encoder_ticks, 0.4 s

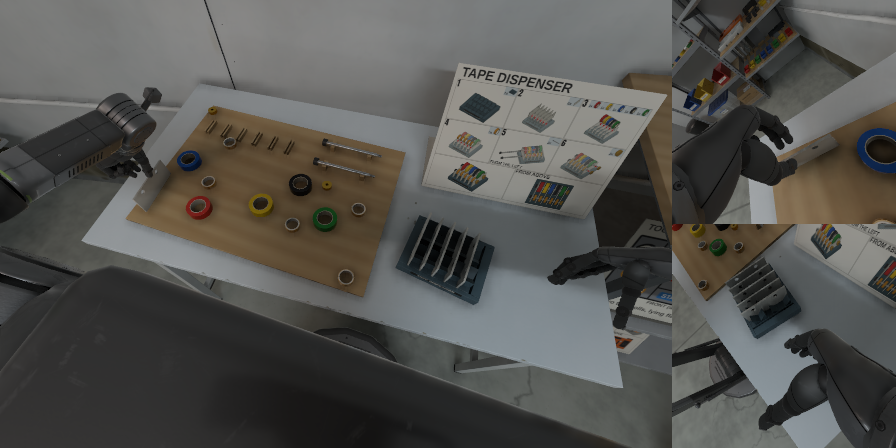R joints 48 70 -64 84 112 -79 -10, 332 -357 140, -71 27 -66, 68 53 -51, 96, tips 15 -12 123, 21 106 124, 4 106 125, -13 107 122, -28 104 102. L joints 8 71 -21 88 34 -86 108, 341 626 96, 0 0 -100, 12 -99 0, 21, tips 15 -29 125, 24 -65 125, 6 -64 125, -10 -40 66, -22 -39 60. Torso joints 350. Base. Head 19 61. Camera 57 22 674, 45 16 -88, 32 -95 0
2591,2840,1323,3007,3320,1150,1932,96,15,-12,123,21,106,124,4,106,125,-13,107,122,-28,104,102,2134,2851,1805,3055,2438,1066,3279,21,15,-29,125,24,-65,125,6,-64,125,-10,-40,66,-22,-39,60,350,0,0,2048,2260,2740

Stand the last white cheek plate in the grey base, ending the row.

2591,2840,1323,3007,3320,1150,1932,96,15,-12,123,21,106,124,4,106,125,-13,107,122,-28,104,102,2136,2848,1803,3055,2436,1064,3280,20,15,-29,125,24,-65,125,6,-64,125,-10,-40,66,-22,-39,60,350,0,0,2048,2260,2740
